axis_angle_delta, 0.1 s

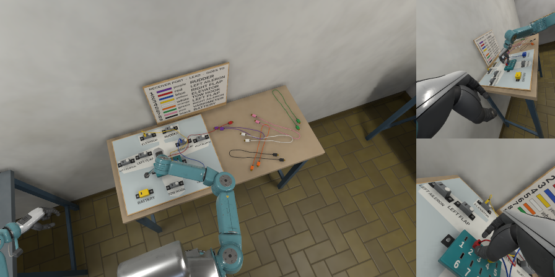R 641 -80 76, 0 0 -100, 100 1 0, 12, tips 16 27 124, 15 67 126, 6 43 74. L 468 392 241, -4 -30 -95, -75 63 -17, 15, tips 15 -26 124, 15 -68 125, 6 -43 74. Base. Camera 98 -176 1356, 41 -12 -90, -33 -95 -2

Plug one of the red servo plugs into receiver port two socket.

right position: 0.0 0.1 0.0; gripper: 0.8; thumb: -0.1 0.5 0.0; index: 0.0 -0.7 0.0; middle: 0.0 0.0 0.0
left gripper: 1.5; thumb: 0.0 0.0 0.0; index: 0.0 0.0 0.0; middle: 0.0 0.0 -0.1
base: 0.0 0.0 0.0
